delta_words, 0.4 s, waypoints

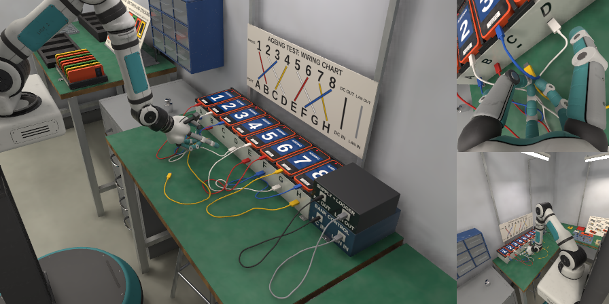R -114 803 1244, 62 68 40, -57 74 -36, 2, tips 0 -6 142, 89 -29 145, 8 7 145, -8 7 145, -89 -29 146. Base. Camera 861, -1 57 82, 100 1 0

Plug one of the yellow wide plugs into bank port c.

R right 19 down 3 away 12 tipaway 3 tipright 2 close 2t500500500i500500500m496500498r504499498l500500500
